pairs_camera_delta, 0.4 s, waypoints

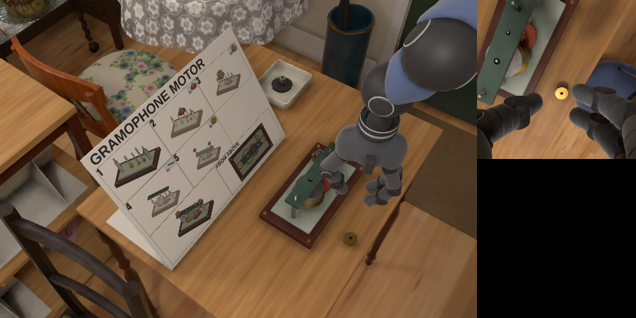R 219 55 853, 4 57 82, 97 17 -16, 31, tips 0 -27 177, 15 26 178, -15 26 178. Base. Camera 882, -4 -58 -81

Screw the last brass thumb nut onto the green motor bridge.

position x=+3 y=+66 z=+32 rotation rx=-1.7 ry=-15.9 rz=-22.2 grip=+1 thumb thumb_x=+0 thumb_y=+0 thumb_z=+0 index index_x=+0 index_y=+0 index_z=+0 middle middle_x=+0 middle_y=+0 middle_z=+0 | base forward=+0 left=+0 turn_left=+0.0
